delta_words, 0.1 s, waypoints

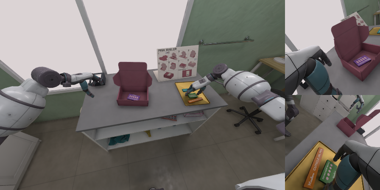R 430 609 546, -2 100 9, -99 -1 -10, 56, tips 22 5 154, 21 110 155, 9 55 93. L -311 458 457, 26 96 8, -36 17 -92, 59, tips 21 -4 154, 21 -112 155, 9 -54 93. Base. Head -8 49. Camera 635, 0 75 66, 100 0 0

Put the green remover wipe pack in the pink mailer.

R down 5 cw 1 close 1t500500500i500500500m499500500 L right 0 close 1t500500500i500500500m500500500 B500500500
